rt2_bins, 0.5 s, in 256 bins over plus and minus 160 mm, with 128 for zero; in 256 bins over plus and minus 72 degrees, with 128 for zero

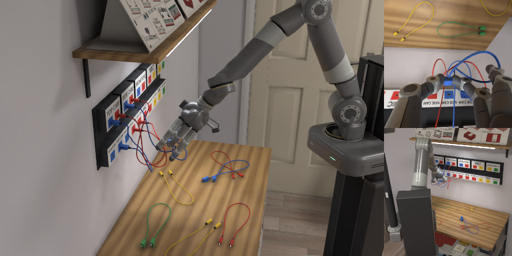R 670 -182 1100, 54 -28 -79, 53 85 6, 13, tips 0 -18 175, 30 95 177, 0 17 178, -30 95 176. Base. Camera 1164 1232 1852, -34 -84 -42, -93 37 1

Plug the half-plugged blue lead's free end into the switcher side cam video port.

0 171 107 122 128 128 128 255 128 128 128 128 128 128 128 128 128 128 128 128 128 128 128
